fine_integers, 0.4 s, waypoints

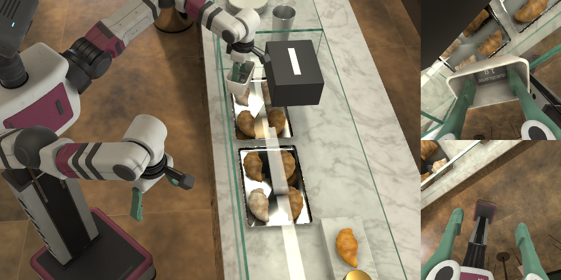R 527 10 1331, 0 0 -100, 0 -100 0, 100. L 309 580 1142, -5 -2 -100, 35 -94 0, 64. Camera 968 -319 2220, -40 47 -79, 75 66 0
52720,967,133088,31410,13,1,10000,30941,58006,114220,30778,5533,-827,6364

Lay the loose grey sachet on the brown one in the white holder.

52722,937,133078,31414,11,-2,10000,31579,57261,119220,30787,5553,-809,6310
